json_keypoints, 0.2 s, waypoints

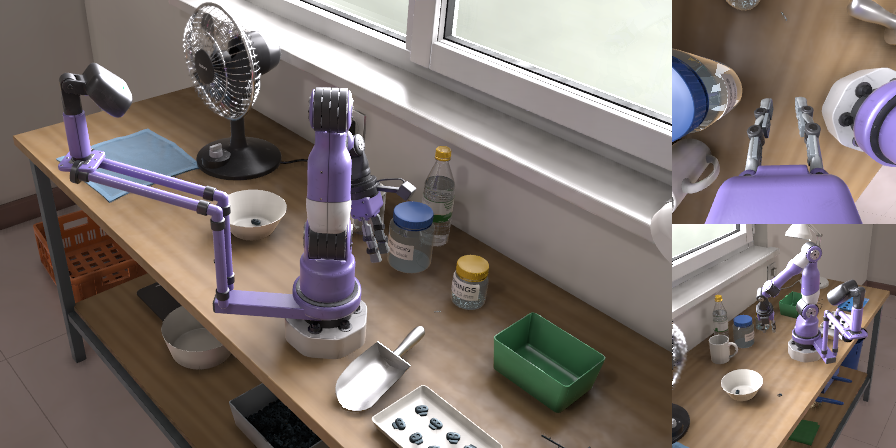R 136 -86 91, -21 -31 -93, -93 35 9, 28. Camera -1056 -85 924, 84 6 -55, 8 -100 2
{"arm": {"points": [161.6, -48.1, 201.6, 158.5, -94.1, 88.3, 114.2, -77.3, 92.7]}}

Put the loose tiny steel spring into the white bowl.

{"arm": {"points": [144.4, -90.7, 186.4, 126.0, -136.8, 74.6, 89.3, -106.6, 78.4]}}
